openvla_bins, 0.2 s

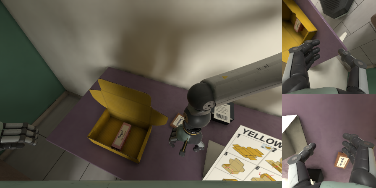R 193 223 563, 9 68 73, -89 -27 36, 73, tips 0 -46 145, 23 45 146, 0 45 146, -23 45 146. L -415 170 458, 40 44 80, -86 50 15, 50, tips 0 35 145, 23 -33 147, 0 -33 146, -23 -33 146. Base. Head 0 52. Camera 658, 0 -61 -79

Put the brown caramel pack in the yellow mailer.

144 103 145 135 133 143 149 128 128 128 128 128 128 128 128 128 128 128 128 128 128 128 128 128 128 100 128 128 128 128 128 128 128 128 128 128 128 128 128 128 128 128 128
